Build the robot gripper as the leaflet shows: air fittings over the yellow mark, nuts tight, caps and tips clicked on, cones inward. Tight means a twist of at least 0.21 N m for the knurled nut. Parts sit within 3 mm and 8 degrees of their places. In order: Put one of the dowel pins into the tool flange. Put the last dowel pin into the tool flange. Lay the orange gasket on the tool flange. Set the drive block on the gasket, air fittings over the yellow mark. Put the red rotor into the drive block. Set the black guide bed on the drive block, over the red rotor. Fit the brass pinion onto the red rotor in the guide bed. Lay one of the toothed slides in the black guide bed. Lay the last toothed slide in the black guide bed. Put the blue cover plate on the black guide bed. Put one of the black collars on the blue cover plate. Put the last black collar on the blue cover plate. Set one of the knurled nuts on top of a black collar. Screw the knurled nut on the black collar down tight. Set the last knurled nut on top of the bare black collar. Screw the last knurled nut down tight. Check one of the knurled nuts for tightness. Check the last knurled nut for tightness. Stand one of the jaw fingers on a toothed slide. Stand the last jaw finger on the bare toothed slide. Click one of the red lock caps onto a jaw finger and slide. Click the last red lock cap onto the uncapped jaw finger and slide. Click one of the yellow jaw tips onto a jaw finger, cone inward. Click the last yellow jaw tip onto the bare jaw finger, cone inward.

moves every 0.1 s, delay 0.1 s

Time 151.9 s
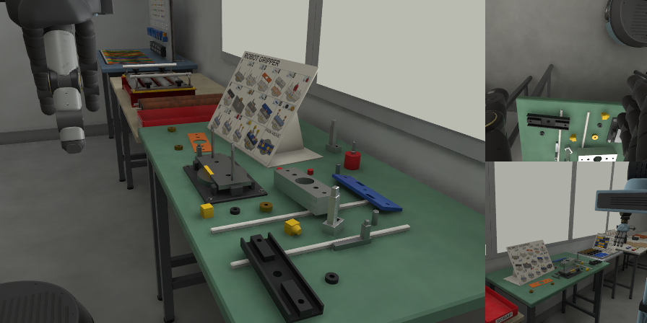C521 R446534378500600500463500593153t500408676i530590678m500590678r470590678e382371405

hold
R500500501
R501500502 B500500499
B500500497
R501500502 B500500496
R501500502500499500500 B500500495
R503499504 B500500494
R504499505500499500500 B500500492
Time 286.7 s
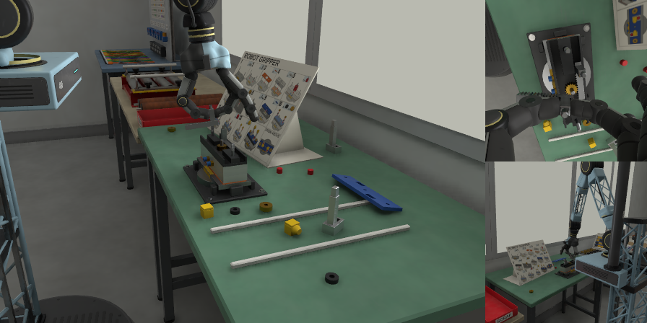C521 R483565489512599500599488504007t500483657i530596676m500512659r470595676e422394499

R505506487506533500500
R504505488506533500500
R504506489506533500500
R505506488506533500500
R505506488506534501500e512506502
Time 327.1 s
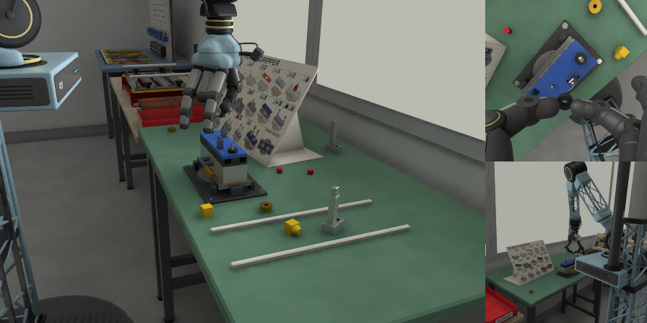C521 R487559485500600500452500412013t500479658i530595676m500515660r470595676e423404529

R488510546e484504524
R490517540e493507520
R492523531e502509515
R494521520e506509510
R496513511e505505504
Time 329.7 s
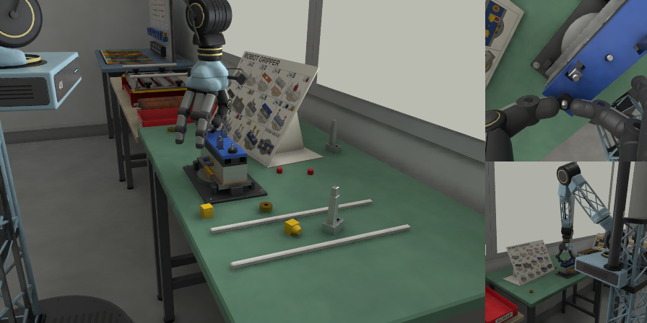C521 R481577505501600501451502413013t500479658i530595676m500515660r470595676e427411538

hold
R500500500
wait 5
Rt500504498m500495498
R500501500t500501500m500499500
Rt500499500m500501500
R500500500
R500498500t500498500m500502500
R498495501500499500500t500498500
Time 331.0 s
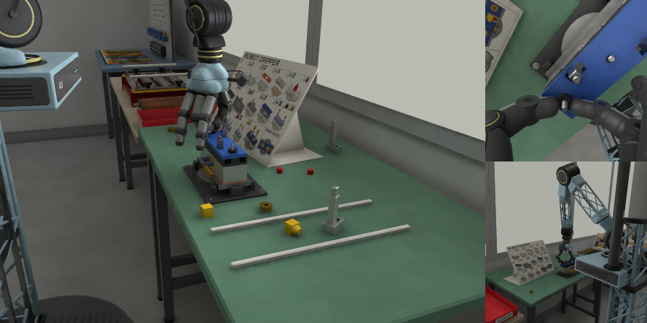C521 R481577505501600501451502413015t500478658i530595676m500516660r470595676e427411538

R492494506500497500500t500496500i500512494m500505500r500512494
R485494513500494500500t500493500i500517491m500508500r500520489
R475499523499490500500t500491500i500517490m500511500
R467505531499487500500t500494500i500516489m500508500r500514490
R462509535500485500500i500513490r500511491
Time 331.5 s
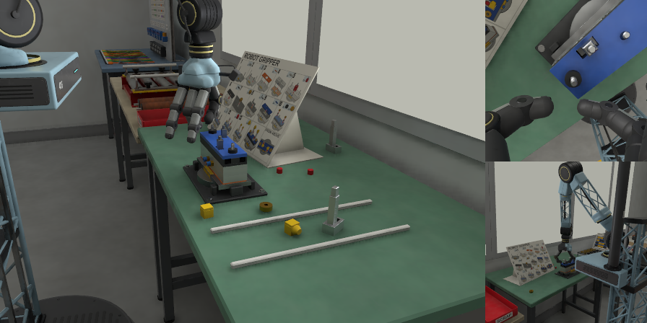C521 R471576514501600501463501407034t500470658i530615665m500527660r470615664e418407539

R461511536500485500500i500509492r500509493
R461511536500484500500i500505496
R463511539500484500500
R467511542500484501500e482503516
R471512544500484501500e482506521
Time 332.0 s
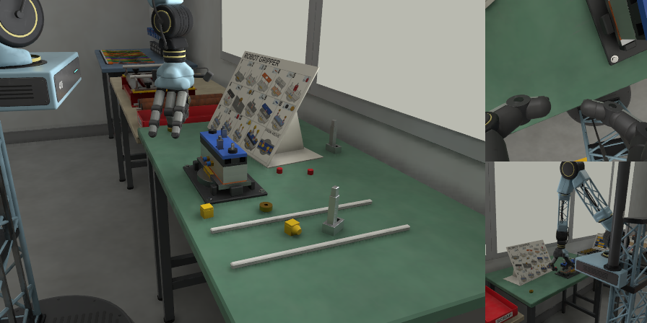C521 R452582534501600500491500400037t500469658i530625657m500529660r470624657e409405544

R475512547500484500500r500501500
R479511548500484500500
R483511550500484500500i500500499
R487511552501484501500
R492511553501484501500i500501499
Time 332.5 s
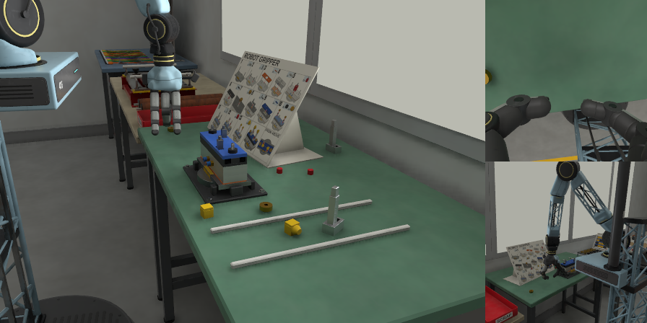C521 R442588557501600499518499402037t500469658i530623658m500529660r470624658e400410554

R495510553501484500500
R496510553500485500500e481519527
R497511552500485500500e483520526
R497512545501487500500e489519521
R498512535501490500500e495516515
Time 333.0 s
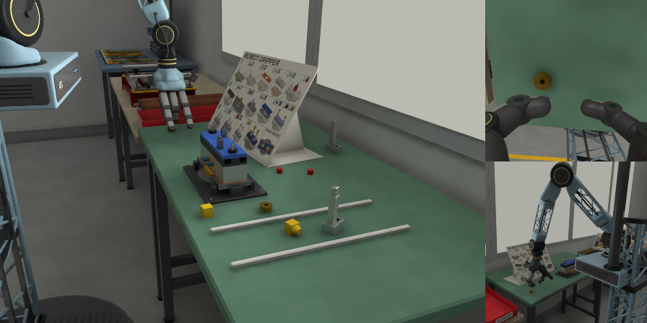C521 R440593585500600499545499411037t500469658i530625657m500529660r470624658e391420569

R499508521501494500500e500510509
R500505509
R500502502
hold
hold
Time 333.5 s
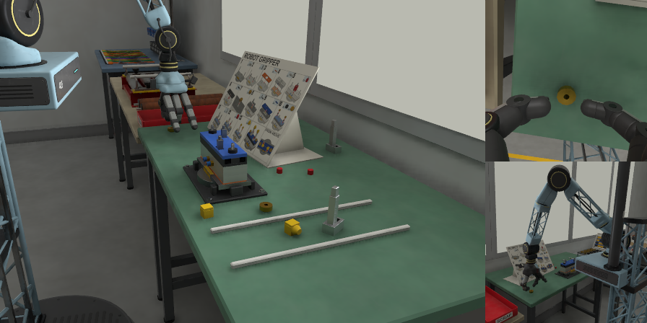C521 R439597592500600499551499414037t500469658i530625657m500529660r470624658e389425574

hold
hold
R501499499
hold
hold
R500500500
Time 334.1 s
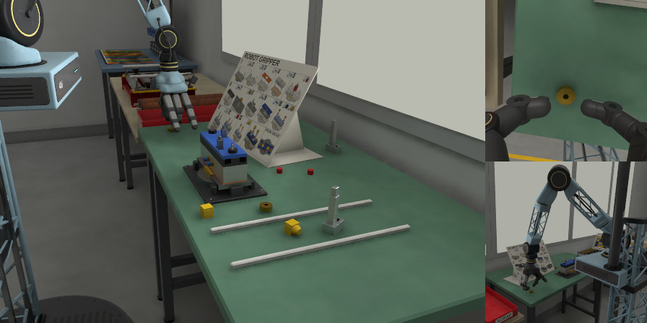C521 R440597592500600500551500414037t500469658i530625657m500529660r470624658e390424573

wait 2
R499503499
R499508499
R499515498
R499519499
R499515499
